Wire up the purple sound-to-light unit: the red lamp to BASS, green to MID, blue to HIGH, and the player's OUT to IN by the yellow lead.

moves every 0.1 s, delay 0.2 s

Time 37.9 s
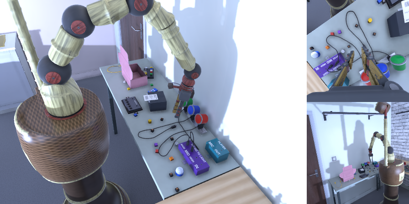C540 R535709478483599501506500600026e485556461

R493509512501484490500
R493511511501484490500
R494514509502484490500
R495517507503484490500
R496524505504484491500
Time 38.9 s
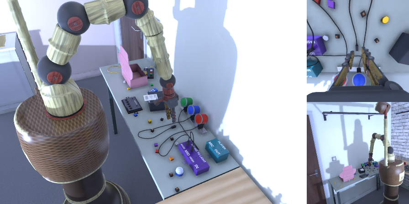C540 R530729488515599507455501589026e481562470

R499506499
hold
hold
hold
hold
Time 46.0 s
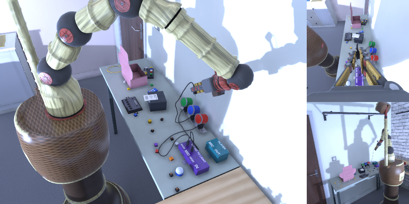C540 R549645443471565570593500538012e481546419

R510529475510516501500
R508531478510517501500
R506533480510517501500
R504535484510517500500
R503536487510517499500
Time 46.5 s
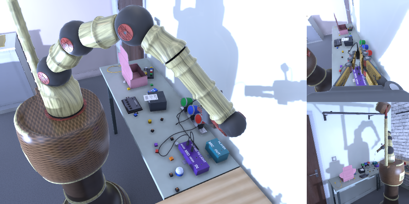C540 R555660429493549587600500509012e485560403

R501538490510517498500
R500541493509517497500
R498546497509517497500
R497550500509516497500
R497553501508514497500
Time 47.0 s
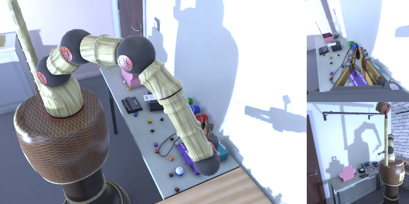C540 R557681421521531593598500478012e487576391

R497554501506511497500
R497553502503507498500
R498550502501505499500
R498541502
R498532501500501500500
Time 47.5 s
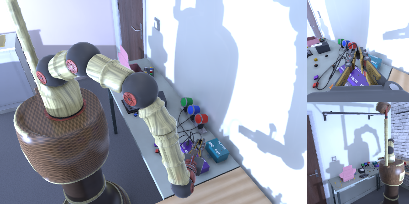C540 R557710421542517589590500457012e490602384

R499522501
R498515501
R498506501
hold
hold
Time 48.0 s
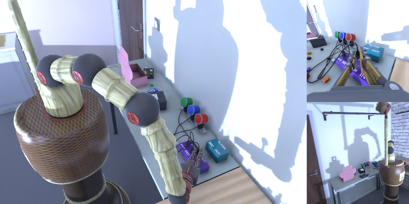C540 R557726421544517588590500455012e491618383

hold
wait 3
R498498501
hold
hold
hold
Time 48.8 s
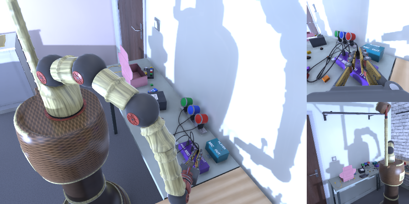C540 R556727422544517588589500455012e491618384

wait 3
R499503500
R498507500
R498508500
R499506500
R499506500
R499505500
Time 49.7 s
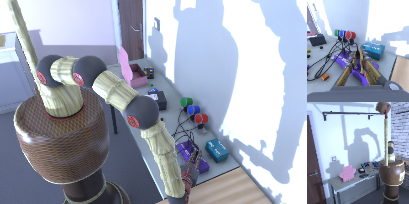C540 R556730422544517588590500455012e491621383

R499507500
R499510501
R499513501
R499514501
hold
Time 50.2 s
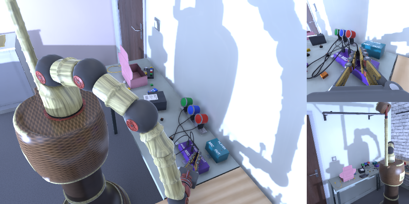C540 R556732421544515589590500456012e491626383

hold
R499504501
R499498501
R499497501
R499496501
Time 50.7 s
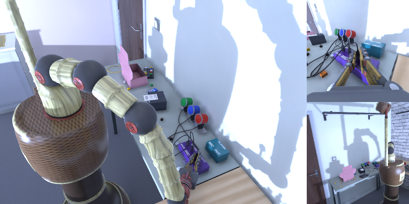C540 R556733421544515589590500456012e491628383

hold
hold
R499497500499500500514
R499498500
hold
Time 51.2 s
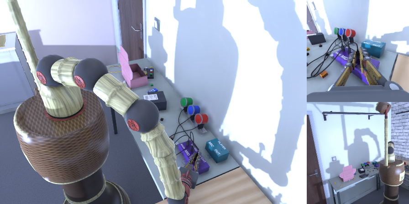C540 R556733421544517588590500456012e491625383

hold
hold
hold
hold
R495494492
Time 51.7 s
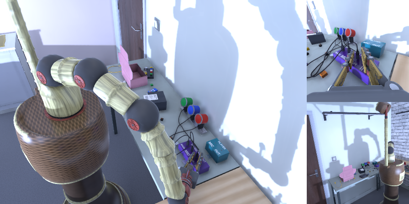C540 R556733421544518588590500456026e491624383

R491487484
R490473482
R491460487500499500500
R492450494498497500500
R491447502497495501500
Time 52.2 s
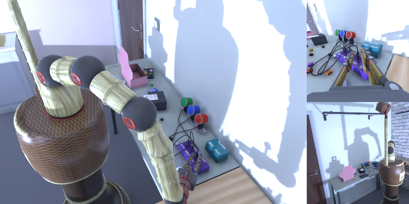C540 R553726415544517588589500455026e488619380

R487449514496492502500
R482453525494490503500
R479458533492487503500
R477463537491485503500
R476468539490484503500
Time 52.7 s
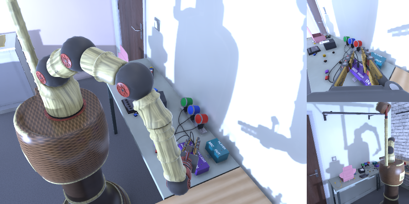C540 R547700421533527591594500466026e486591383

R477469539490483502500
R477469538489483501500
R477470538489483501500
R477470539489483500500
R478472540489483500500
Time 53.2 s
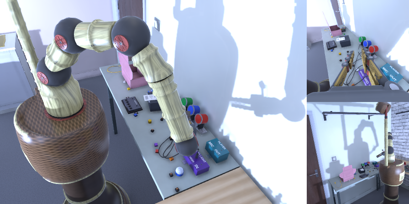C540 R536684441506545589600499493026e483564401

R478473541489484499500
R478475543489484498500
R478477544489483498500
R478479545490483498500
R478482546490484497500
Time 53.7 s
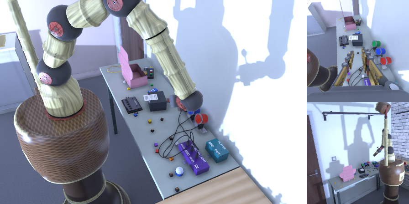C540 R525671463483563576597499522026e476544422

R479484546490484495500
R478486546490484495500
R478487547491485495500
R479490548491485494500
R480492548492484493500
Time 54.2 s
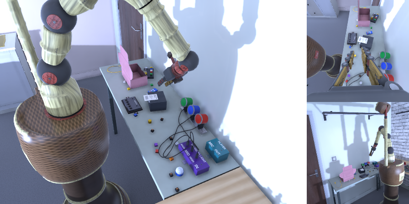C540 R514663488468578554586500550026e465532444

R480494549492484493500
R481495549492485493500
R481496549493485492500
R480497548494485492500
R479497547494485492500
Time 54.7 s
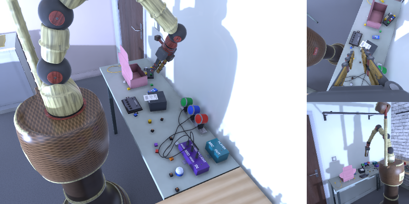C540 R504660515466589531568501573026e456527462

R480497547495485491500
R481496547495485490500
R481497547496485490500
R480497547497484490500
R479497546497484490500
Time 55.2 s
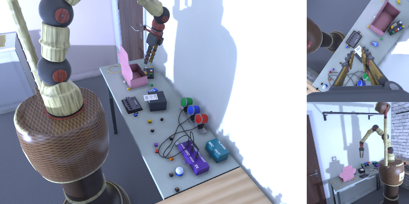C540 R494659542476597511545501589026e447527478

R480497546498485490500
R480498546498485490500
R480497545499485489500
R480497545500485489500
R479497546500485489500
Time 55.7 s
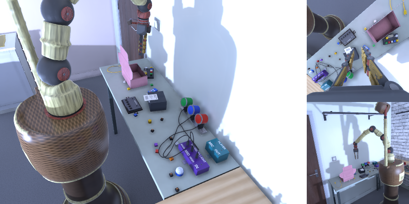C540 R483659568494600500517501599026e438530493

R478498548500486490500
R478498549501488492500
R479498549502490493500
R481497547502492494500
R482497543502494496500
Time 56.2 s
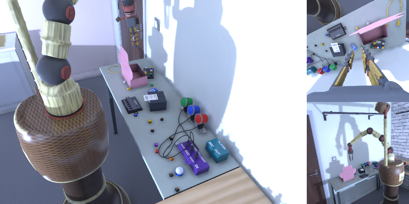C540 R472659595512599499492502600026e429536508

R485498536501496498500
R488497528501498499500
R491498519
R494497512
R497497505
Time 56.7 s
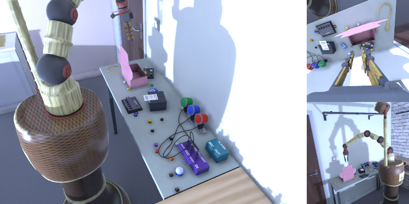C540 R464659615517598501484502599026e424545520

hold
hold
hold
hold
R499499497
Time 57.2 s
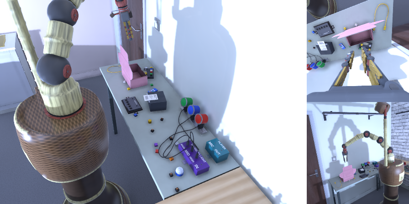C540 R463658618517598502484501599026e424547522

R500498496
hold
hold
hold
hold
B500501500
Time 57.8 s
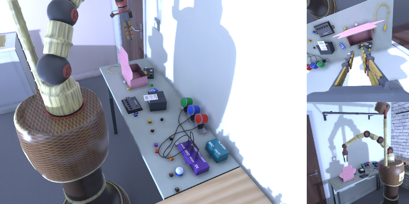C540 R463658617517598502484501599026e424547522

B501507500
B503517500
B504528500
B505536500
B506543500
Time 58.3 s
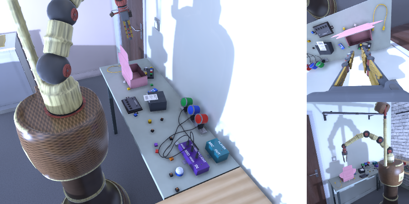C540 R461658621517599503484500599026e422547525

B508549500
B508553500
R501497496 B508554500
B508553500
B507551501
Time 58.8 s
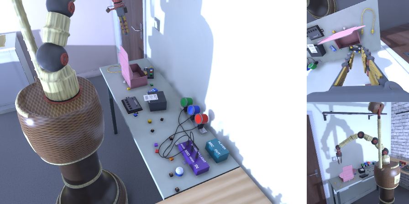C540 R451659646517598502484501599026e413547548

B506547501
B506540500
B505532500
B504523500
B502513500
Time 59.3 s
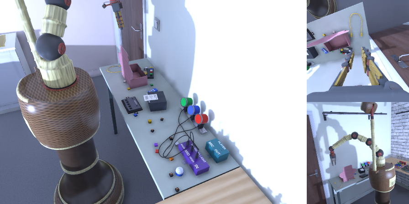C540 R441658669517598502484501599026e403546571

hold
hold
hold
hold
hold
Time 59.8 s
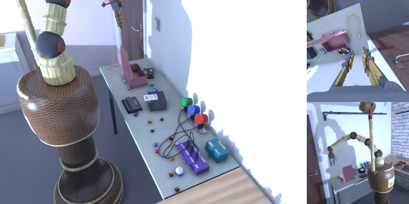C540 R440658672517598502484500599026e401546577

hold
hold
hold
hold
hold
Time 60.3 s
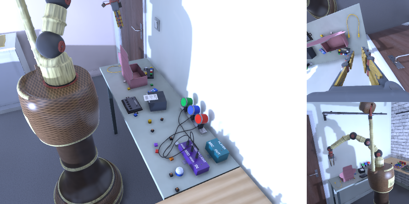C540 R439659673517598502484501599026e401547578

R500508500
R501519501
R502531502
R504537502
R503544501
